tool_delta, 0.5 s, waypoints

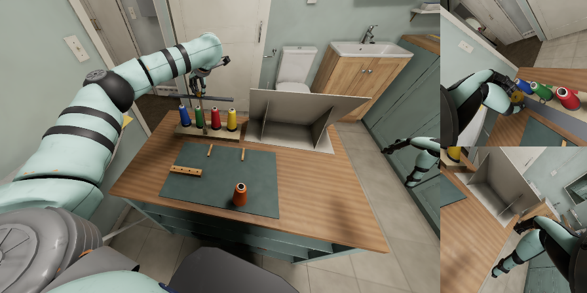R 424 325 207, 0 100 0, 21 0 98, 81, tips 13 -10 103, 18 89 104, 3 90 105. L -101 305 574, 0 100 0, 73 0 -68, 20, tips 13 -23 104, 20 -56 105, 5 -56 104. Base. Camera 558, -4 74 67, 100 5 0

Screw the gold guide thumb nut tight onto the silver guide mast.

R500500500t500500500 L499500501499499583484t501490497i499506498m500505499 B500500500
